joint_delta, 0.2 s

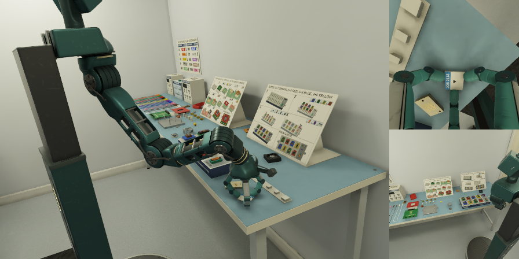R joints 70 34 81 33 -90 130, 313 -459 2, 0 0 -100, -98 22 0, 39, tips 0 -28 136, 25 14 137, -23 13 136. Torso joints 634. Base. Camera -222 -962 509, 55 77 -32, 79 -61 -11

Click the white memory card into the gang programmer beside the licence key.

R492515532505462518485t500502499i496497498m502499499 B500500500
